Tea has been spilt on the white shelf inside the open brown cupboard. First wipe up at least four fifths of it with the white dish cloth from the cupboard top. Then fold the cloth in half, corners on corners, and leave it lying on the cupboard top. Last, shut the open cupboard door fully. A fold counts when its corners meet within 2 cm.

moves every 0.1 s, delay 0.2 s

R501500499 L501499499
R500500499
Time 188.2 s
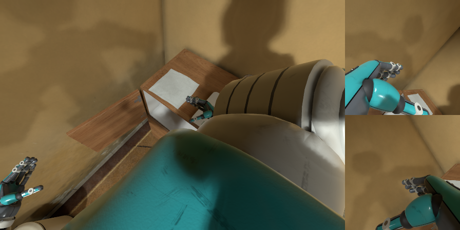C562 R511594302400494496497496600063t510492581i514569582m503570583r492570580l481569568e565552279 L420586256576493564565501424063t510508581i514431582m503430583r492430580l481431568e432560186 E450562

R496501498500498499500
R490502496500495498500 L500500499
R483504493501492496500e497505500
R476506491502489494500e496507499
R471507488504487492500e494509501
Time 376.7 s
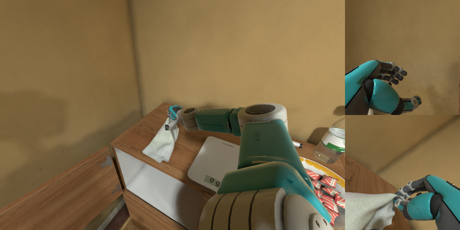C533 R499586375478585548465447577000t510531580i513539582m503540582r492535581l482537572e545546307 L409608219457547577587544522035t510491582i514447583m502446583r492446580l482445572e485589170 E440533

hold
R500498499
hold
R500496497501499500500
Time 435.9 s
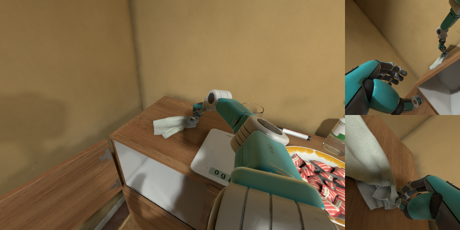C533 R522587378495599512458487590000t508532579i514538582m502540582r492534581l482536572e541552305 L445579259535556575496581442034t510491582i514447583m502447583r492446580l482445572e433563172 E440533

R499498503t502496502i500499500m501500500r500505500l500504500
R499498503t502487503i500505500m500504500r500508500l500507500
R499498503t502486503i500506500r500506499
R499497503t501487501i500507500m500505500r500506500l500507500
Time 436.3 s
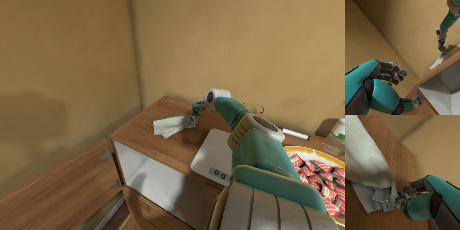C533 R521586379495599512458487590000t508531579i514538583m502540582r492536581l482537572e539551307 L445579259535556575496581442034t510491582i514447583m502447583r492446580l482445572e433563172 E440533

R500497503t500493500i500505500r500506500l500506500
R499497502t500496500i500504500m500503500l500505500
R499494502500501500500i500502500l500503500
R499491502500502500500
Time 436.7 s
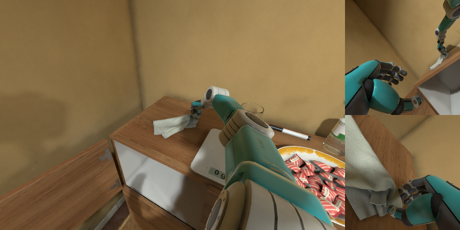C533 R521586381495599512458487590019t510516582i514545583m503545582r492544580l482545572e534550309 L445579259535556575496581442034t510491582i514447583m502447583r492446580l482445572e433563171 E440533

R499489501500503500500
R499487501501503500500
R500486501501503500500
R500487501500503500500
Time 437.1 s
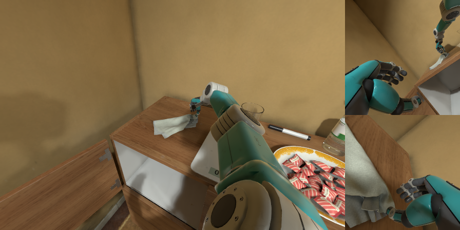C533 R520583383495599512460487591022t510515582i514547583m503547582r492547580l482548572e531548310 L445579259535556575496581442034t510491582i514447583m502447583r492446580l482445572e433563171 E440533

R500492500500502500500
hold
hold
hold
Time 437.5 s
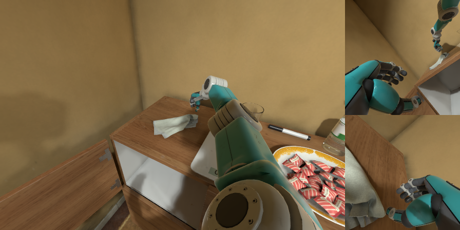C533 R520578385496599513464487592022t510515582i514547583m503547582r492547580l482548572e529546311 L445579259535556575496581442034t510491582i514447583m502447583r492446580l482445572e433563171 E440533

R500498497
hold
Re496505500
hold
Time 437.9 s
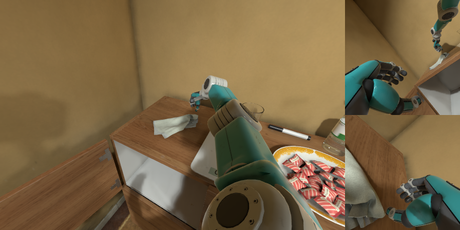C533 R520578385496599513464486592022t510515582i514547583m503547582r492547580l482548572e529546311 L445579259535556575496581442034t510491582i514447583m502447583r492446580l482445572e433563171 E440533

Re494505501
hold
Re492504501
R500500497503502500500
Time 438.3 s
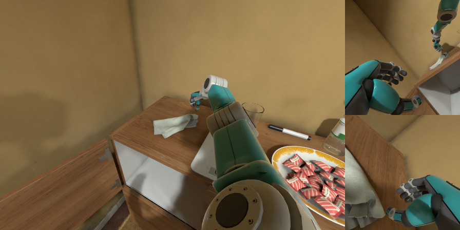C533 R520578385496599513464486592022t510515582i514547583m503547582r492547580l482548572e528547311 L446579259535556575496581442034t510491582i514447583m502447583r492446580l482445572e433563171 E440533

R499503493505503501500
R499503488507502502500
R499503486508502503500 L501499498
R500504487508503503500e511525485
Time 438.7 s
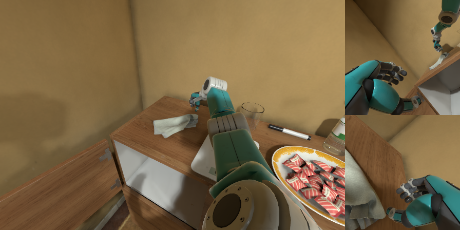C533 R520578384496599517466483592022t510515582i514547583m503547582r492547580l482548572e528554310 L446579259535556575496581442034t510491582i514447583m502447583r492446580l482445572e433563171 E440533

R500504489508503503500e509521486
R499504489508502503500
R499503489508502502500
R499503489508503502500
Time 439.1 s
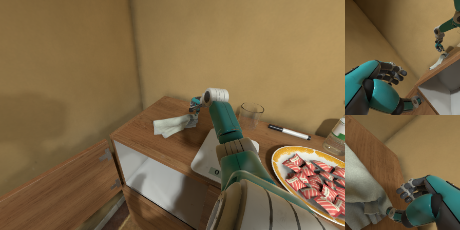C533 R520580380492596528470471591022t510515582i514547583m503547582r492547580l482548572e534565303 L446579259535556575496581442034t510491582i514447583m502447583r492446580l482445572e433563171 E440533

R499504489508503503500
R500503491507502502500
hold
hold
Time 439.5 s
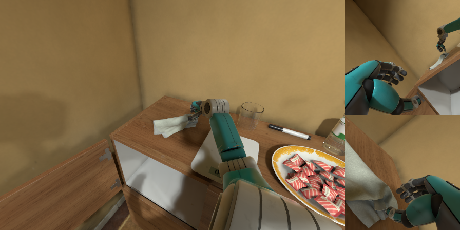C533 R519582376490591540475459588022t510515582i514547583m503547582r492547580l482548572e534573297 L446579259535556575496581442034t510491582i514447583m502447583r492446580l482445572e433563171 E440533

hold
hold
hold
R500498500
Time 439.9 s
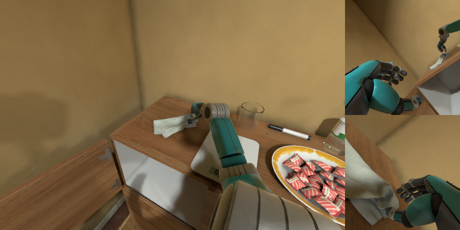C533 R519582375490590542476457587022t510515582i514547583m503547582r492547580l482548572e534575295 L446579259535556575496581442034t510491582i514447583m502447583r492446580l482445572e433563171 E440533

hold
R500499499
hold
hold
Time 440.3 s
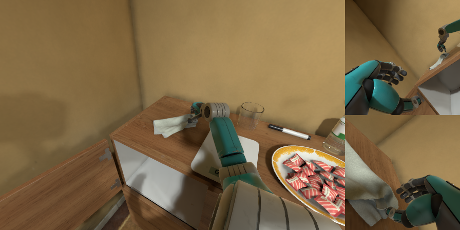C533 R519582376490590542476457587022t510515582i514547583m503547582r492547580l482548572e534575295 L446579259535556575496581442034t510491582i514447583m502447583r492446580l482445572e433563171 E440533

hold
Re509494500
Re519488500
Re522484501
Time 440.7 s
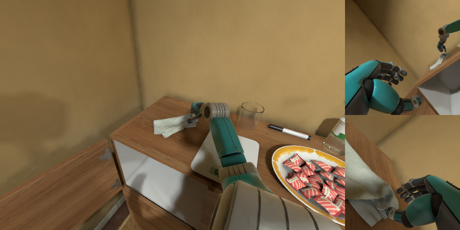C533 R519582375490590542476457587022t510515582i514547583m503547582r492547580l482548572e534575295 L446579259535556575496581442034t510491582i514447583m502447583r492446580l482445572e433563171 E440533

Re520483502
Re518481503
Re516480503
Re513479504
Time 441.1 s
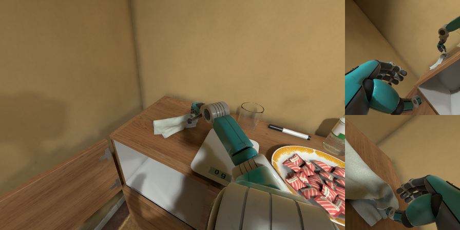C533 R519582376490590542476457587022t510515582i514547583m503547582r492547580l482548572e543569295 L446579259535556575496581442034t510491582i514447583m502447583r492446580l482445572e433563171 E440533

Re508484503
hold
hold
hold
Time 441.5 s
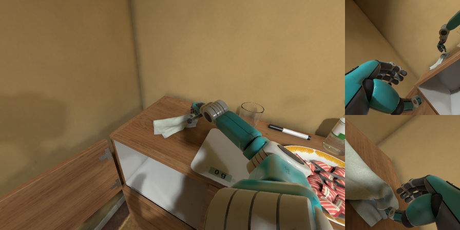C533 R519582375490590542476457587022t510515582i514547583m503547582r492547580l482548572e548561296 L445579259535556575496581442034t510491582i514447583m502447583r492446580l482445572e433563171 E440533

R501503499502501501500
R501506498504502501500
R501508498505502501500
R500508498505501501500
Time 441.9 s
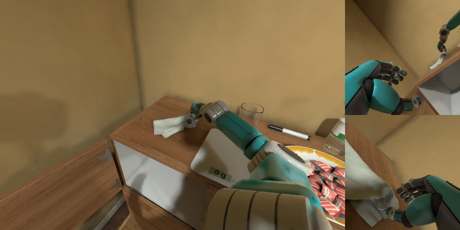C533 R519583376490590543476456586022t510515582i514547583m503547582r492547580l482548572e548562296 L445579259535556575496581442034t510491582i514447583m502447583r492446580l482445572e433563171 E440533

R500508498505501501500
R501508498504501501500
R500505498502501501500
hold
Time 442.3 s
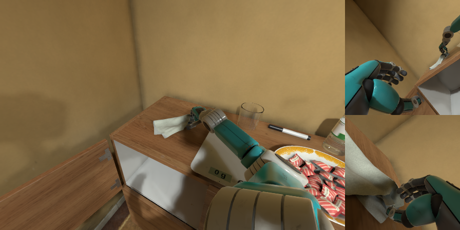C533 R519587376490586550479449584022t510515582i514547583m503547582r492547580l482548572e547567294 L445579259535556575496581442034t510491582i514447583m502447583r492446580l482445572e433563172 E440533

hold
R501498499
Rt500502500m500501500r500497500l500497500
R501499500499500500500t501508499i500497500m500499500r500495500l500495500
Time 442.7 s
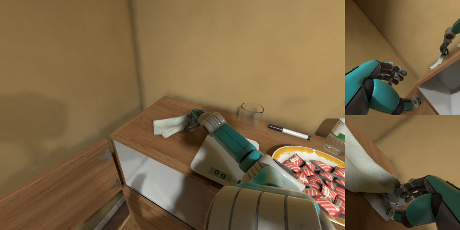C533 R519588375490585551480448583022t510515582i514547583m503547582r492547580l482548572e546568293 L445579259535556575496581442034t510491582i514447583m502447583r492446580l482445572e433563172 E440533

R500499501498500499500t500503500m500498500r500498500l500498500
R500500501497500499500t500505499m500499500r500497500l500497500
R500500501497500499500t500499500i500498500m500497500r500501500l501500500
R500499501497500499500t500504499m500499500r500497500l500497500
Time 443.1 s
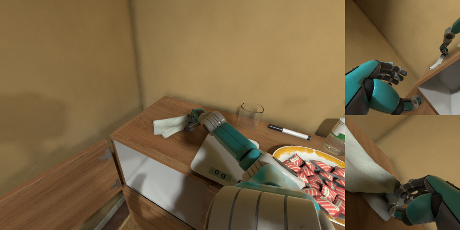C533 R519588376490586550480449584016t510519582i514545583m503546582r492543580l481545572e546567294 L445579259535556575496581442034t510491582i514447583m502447583r492446580l482445572e433563172 E440533

R500499501496500500500t500500501i500498500m500497500r500499500l500499500
R500499501497500500500t500503499m501500500r500496500l500497500
R500500501497500499500t500499500m500498500r500501500l500501500
Rt500505499i500497499r500496500l500496500
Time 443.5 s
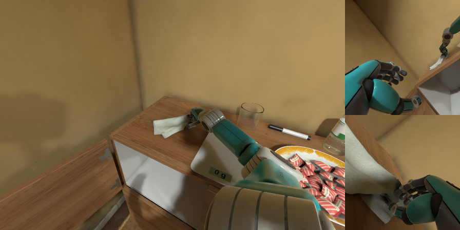C533 R518589377491589545479454586012t510521581i514543583m503544582r492542580l482543572e546565296 L445579259535556575496581442034t510491582i514447583m502447583r492446580l482445572e433563171 E440533

Rt501511497i500494498m500497499r500497500l500497500
Rt502516494i500492497m500496499
Ri500493498r500498500l500498500
Rm500497499
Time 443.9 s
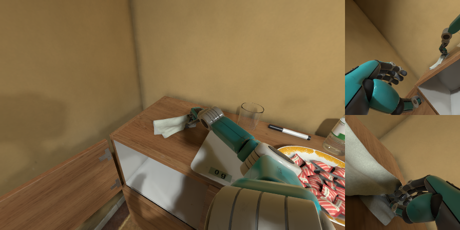C533 R518589377492590543479456587005t510525581i514539582m503542582r492539581l481540572e546564297 L445579259535556575496581442034t510491582i514447583m502447583r492446580l482445572e433563171 E440533

R500498498t501505498i499494498r500498500l500498500
R501498497m500498500
R501498497501500500500
Rt501505498i500493498r500499500l500499500
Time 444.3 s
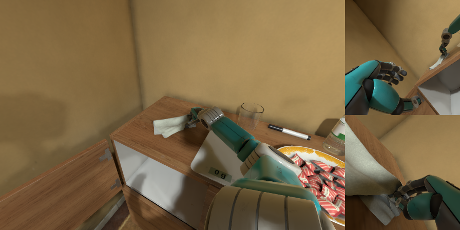C533 R518589377492590543479456587000t511534578i514537581m503538581r492537581l481538572e546564297 L445579259535556575496581442034t510491582i514447583m502447583r492446580l482445572e433563171 E440533

R500499498t502506498m500498500r500499500l500499500
R501499497501500500500m500498499r500499500l500499500
R501498497t502507497i499492497r500498500l500498500
Rm500498499
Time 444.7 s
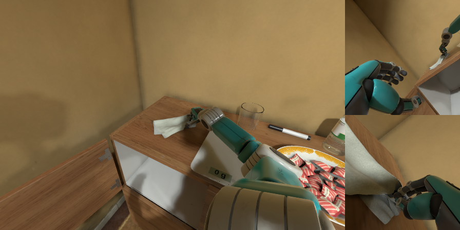C533 R518589377492590544479456587000t510534578i514537582m503537582r492535581l481536572e546564296 L445579259535556575496581442034t510491582i514447583m502447583r492446580l482445572e433563172 E440533

hold
R501498499
R501496498
R502494498500499501500
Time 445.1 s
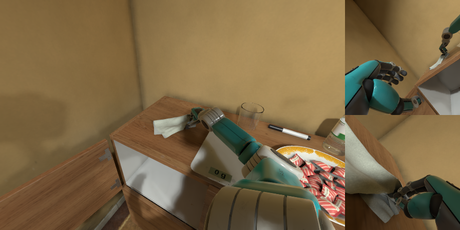C533 R519588377492589544479455587000t510534578i514536582m502537581r492533581l481535572e546565296 L445579259535556575496581442034t510491582i514447583m502447583r492446580l482445572e433563172 E440533

R502492498
R503492498500499500500t500495504i500497501m500497502r500495500l501496500
R502493498r500499500l500499500
Rt501497503i500495500m500496501
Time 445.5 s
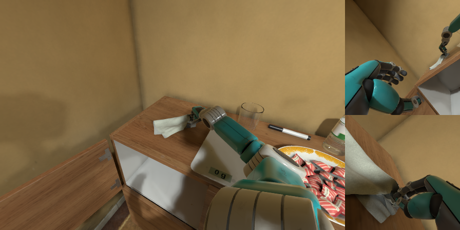C533 R519587376491589544479455587000t510534578i514536582m502536581r492533581l481534572e547564296 L446579259535556575496581442034t510491582i514447583m502447583r492446580l482445572e433563171 E440533

R501498498t501504499i500494498m500498499
Ri500494498m500498498l500501500
hold
Rt501505498
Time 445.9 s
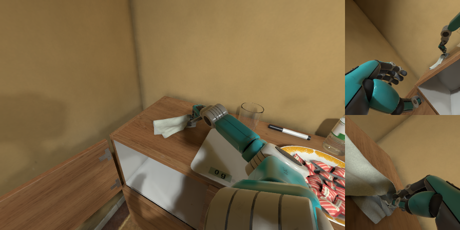C533 R519585376491589544478455587000t509530582i514535583m502534583r492532581l481533572e548563296 L445579259535556575496581442034t510491582i514447583m502447583r492446580l482445572e433563172 E440533

hold
R500498499498500500500t501502500i499497499m501500500r500502500l500501500
R500498500495499499500t501497500i499500499m501502500r500504500l500504500
R500498501494499498500t501491500i499506500m500507500r500508500l500507500
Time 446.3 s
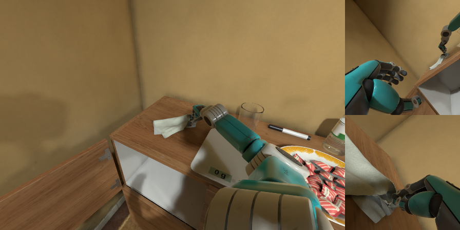C533 R520585376491589544478455587000t509531582i515535583m502534583r492532581l482534572e548563296 L445579259535556575496581442034t510491582i514447583m502447583r492446580l482445572e433563171 E440533

R499498501494499498500t500495500i500501499m500502500r500503500l500503500
R499498501494500499500t500490500i500507500m500507500r500508500l500507500
R500498501494500499500t500495500i500504500m500503500r500504500l500505500
R500498500494499498500t500492500i500508500m500507500r500507500l500507500
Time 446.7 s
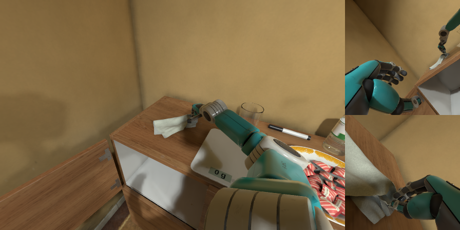C533 R519585377492593536476463590003t510525582i514538583m503538583r492538581l482539572e547559298 L445579259535556575496581442034t510491582i514447583m502447583r492446580l482445572e433563171 E440533

R499498500494499498500t500496500i500504500m500504500r500503500
R499499500494499499500t500494500i500505500m500506500r500506500l500506500
R500500500495500499500r500504500
R500502500496500499500
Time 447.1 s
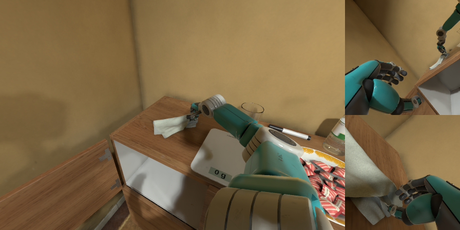C533 R519585377494596528475472593017t510518582i514544583m503544583r492544581l482545572e546555301 L445579259535556575496581442034t510491582i514447583m502447583r492446580l482445572e433563171 E440533

R500504499497500499500i500501500
R501505498497500499500
R501505498497500499500
R501504499497500500500
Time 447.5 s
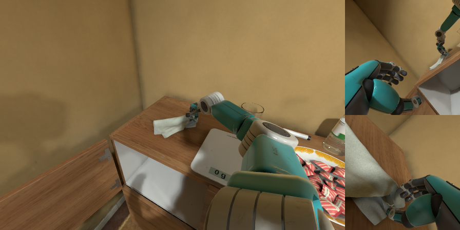C533 R519586378495598521474478594024t510514582i514547583m503548583r492548581l482550572e544553303 L445579259535556575496581442034t510491582i514447583m502447583r492446580l482445572e433563171 E440533

R500503499m500499500l500499500
hold
R501500497t500502500i500498500m500497500r500498500l500497500
R501500496t501506499i500496499m500499499r500493500l500494500
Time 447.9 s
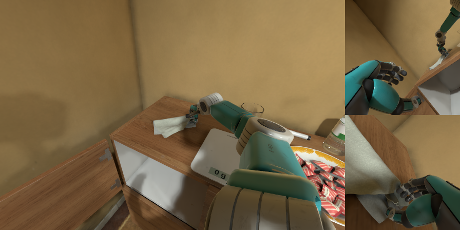C533 R519588378496598517474482595024t510514582i514547583m503548583r492548581l481550572e542552304 L445579259535556575496581442034t510491582i514447583m502447583r492446580l482445572e433563171 E440533

R501499496501500500500t500503500i500496500m500497500r500496500l500497500
R501499496502500500500t500504500i500498500m500499500r500494500l500495500
R501499495t500501500i500498500m500498500r500498500l500498500
R501499495502500501500t500503500m500499500r500496500l500496500
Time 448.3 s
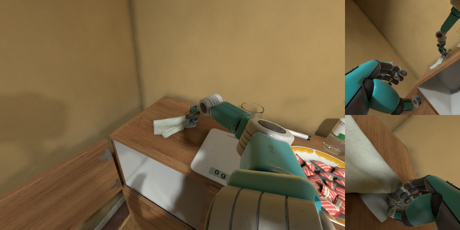C533 R519589378496598518474482595017t510518582i514544582m503546582r492543581l481545572e543553304 L445579259535556575496581442034t510491582i514447583m502447583r492446580l482445572e433563171 E440533

R502499496t501508498i500495499m500498500
R502499496502500500500t500503500i500497500m500496500r500499500l501499500
R501499495t500502500m500499500r500498500l501498500
R501499495501500501500t499499501i500499500m500497500
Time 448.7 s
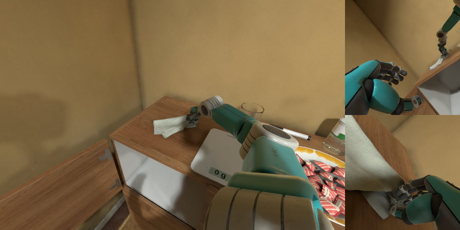C533 R519589377495598520474479594012t510521582i514542582m503544582r492540581l481541572e544554302 L445579259535556575496581442034t510491582i514447583m502447583r492446580l482445572e433563171 E440533

R501500496502500501500t500501500m500499500r500497500l500496500
R501500496t501508497i500496498m500497499r500497500
R501499496t500504500i500496500m500495500r500494500l500494500
R501499497501500500500i500498501r500494500l500494500
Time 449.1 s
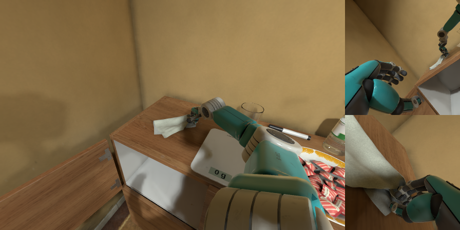C533 R519589375495597522474477594007t510523582i514539582m503541583r492538581l482539572e546556301 L445579259535556575496581442034t510491582i514447583m502447583r492446580l482445572e433563171 E440533

Ri500499502m500496501r500494499l500494500
Rt500502501i500496500m500495500r500495499l501496499
Rt500503500i500494499m500495500
Rt500504500i500494498m500494499
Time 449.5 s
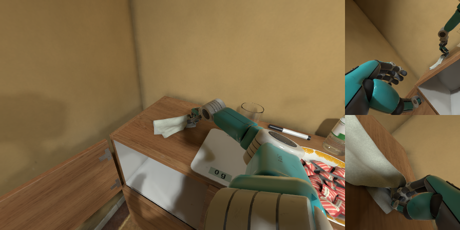C533 R519589375495597524474476594000t510527582i514537583m503536583r492531581l481532573e546557300 L445579259535556575496581442034t510491582i514447583m502447583r492446580l482445572e433563171 E440533

Rt500505499i500494498m500495499
Rt500506499
Rm500497500
hold
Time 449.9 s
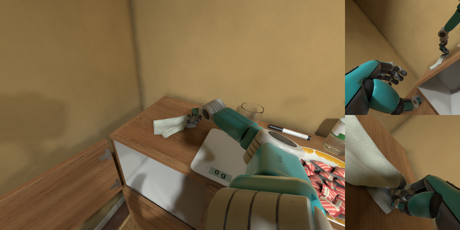C533 R519589375495597524474476594000t510527583i515533583m502531583r492528580l483530572e546557300 L445579259535556575496581442034t510491582i514447583m502447583r492446580l482445572e433563171 E440533

Ri498495498m501498499
Rt501513496i497492497m501496498
Rt502520492i497489495m501495497
Rt503523489i498487493m501494496
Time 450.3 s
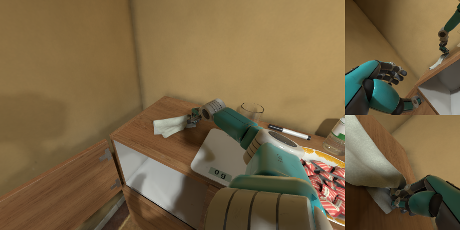C533 R519589375495597524474476594000t510528583i515532583m502530584r492528580l483530572e546557300 L445579259535556575496581442034t510491582i514447583m502447583r492446580l482445572e433563171 E440533

hold
Rt504520490i498488494
Rt504517492
hold
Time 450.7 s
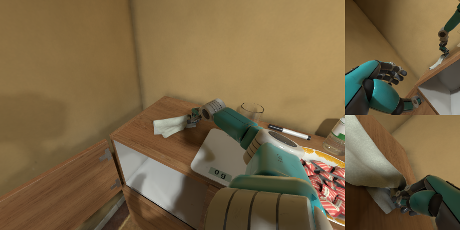C533 R519589375495597524474476594000t509534581i514530582m502530583r492528580l483530572e546557300 L445579259535556575496581442034t510491582i514447583m502447583r492446580l482445572e433563171 E440533

hold
hold
hold
hold
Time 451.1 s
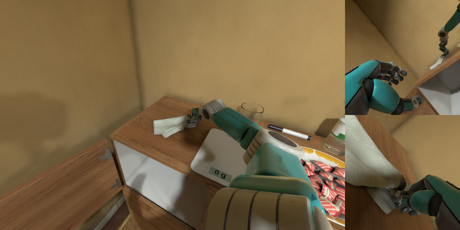C533 R519589375495597524474476594000t509535581i514531582m502529583r492528580l483530572e546557300 L445579259535556575496581442034t510491582i514447583m502447583r492446580l482445572e433563171 E440533

hold
hold
hold
hold
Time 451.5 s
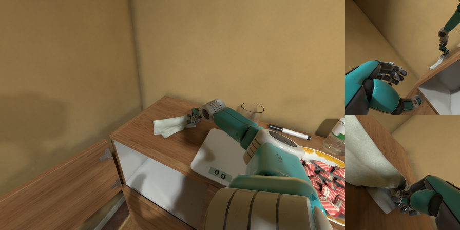C533 R519589375495597524474476594000t509535581i514531582m502529583r492528580l483530572e546557300 L445579259535556575496581442034t510491582i514447583m502447583r492446580l482445572e433563171 E440533

hold
hold
hold
hold
